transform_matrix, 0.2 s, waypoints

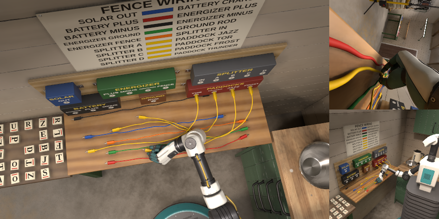R 555 8 11, 58 60 -55, -72 69 1, 4, tips 12 33 125, 15 61 127, 6 43 74, -10 40 66, -22 40 59. Base. Camera 372 12 1293, 25 -9 -96, -35 -94 0
matrix: -0.385 -0.721 0.576 0.555 -0.394 0.692 0.604 0.008 -0.835 0.006 -0.551 0.011; gripper: 0.004; thumb: 0.012 0.033 0.125; index: 0.015 0.061 0.127; middle: 0.006 0.043 0.074; ring: -0.010 0.040 0.066; little: -0.022 0.040 0.059
base: 0.000 0.000 0.000

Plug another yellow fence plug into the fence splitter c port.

matrix: -0.392 -0.720 0.573 0.556 -0.400 0.694 0.598 0.008 -0.829 0.005 -0.560 0.005; gripper: 0.000; thumb: 0.014 0.037 0.124; index: 0.016 0.053 0.125; middle: 0.006 0.044 0.074
base: 0.000 0.000 0.001
